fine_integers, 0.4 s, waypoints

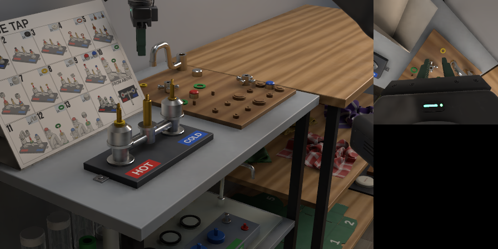R 532 568 127, -1 0 -100, 100 -5 -1, 31. Base. Camera -925 768 546, 89 -20 -40, -21 -98 1
53206,56820,12729,-22733,-21581,85,3141,0,0,0

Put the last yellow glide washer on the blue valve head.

56152,56069,5524,-21531,-22820,21,3141,-1,-5,1
